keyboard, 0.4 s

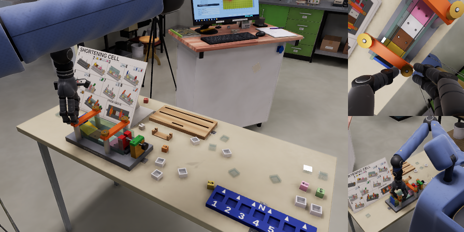R -404 588 923, 0 100 -4, 5 -4 -100, 32, tips 0 -28 176, 15 27 178, -15 27 178. Base. Camera 727, 1 53 85, 100 -2 0

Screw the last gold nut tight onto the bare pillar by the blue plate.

> a1 s1 q42
